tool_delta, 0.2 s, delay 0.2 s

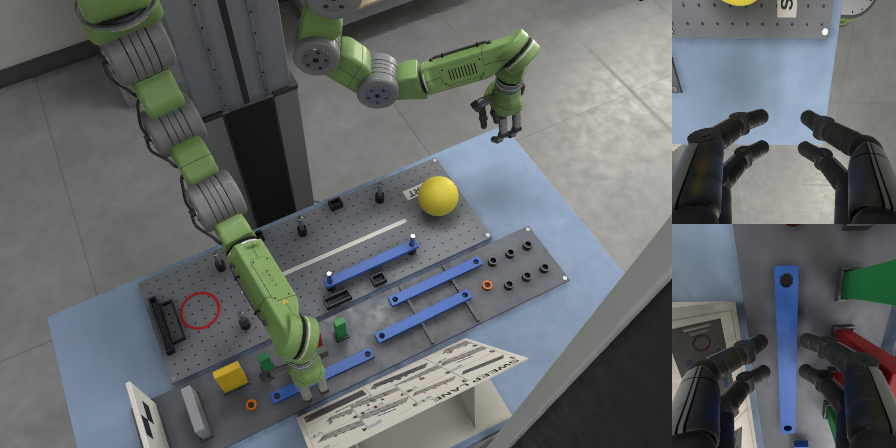R -126 1293 395, 0 100 0, -42 0 91, 31, tips 18 -23 147, 18 23 147, -18 23 147, -18 -23 147. L 337 1185 986, 0 100 0, -41 0 91, 31, tips 18 24 147, 18 -24 146, -18 -24 146, -18 23 146. Base. Camera 1325, -4 85 52, 100 5 0

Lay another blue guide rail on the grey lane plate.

R501501525500500501499t500500500i500500500m500500500r500500500 L500499500500500500499t500500500i500500500m500500500r500499500 B500500500
